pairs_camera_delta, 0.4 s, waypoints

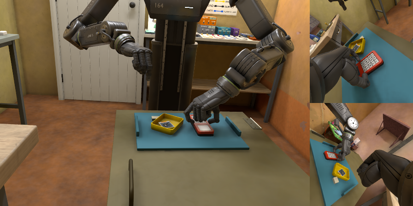R -22 -73 703, 20 98 -7, 66 -19 -73, 0, tips 18 37 68, 15 40 104, 5 36 63, -9 34 56, -19 33 50. L 132 61 698, -6 92 38, 99 1 15, 25, tips 14 -14 91, 14 -65 92, 5 -38 53, -8 -36 47, -18 -35 43. Base. Camera 331, 6 -92 -38

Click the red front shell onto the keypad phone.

R: position x=+0 y=+0 z=+0 thumb thumb_x=+0 thumb_y=+0 thumb_z=+0 index index_x=+0 index_y=+0 index_z=+0 middle middle_x=+0 middle_y=+0 middle_z=+0 ring ring_x=+0 ring_y=+0 ring_z=+0 little little_x=+0 little_y=+0 little_z=+0 | L: position x=+0 y=+9 z=+4 rotation rx=+0.0 ry=-0.1 rz=-0.1 grip=-15 thumb thumb_x=+1 thumb_y=-19 thumb_z=-5 index index_x=+3 index_y=+19 index_z=-7 middle middle_x=+0 middle_y=+0 middle_z=+0 ring ring_x=+0 ring_y=+0 ring_z=+1 little little_x=+0 little_y=+1 little_z=+0 | base forward=+0 left=+0 turn_left=+0.0
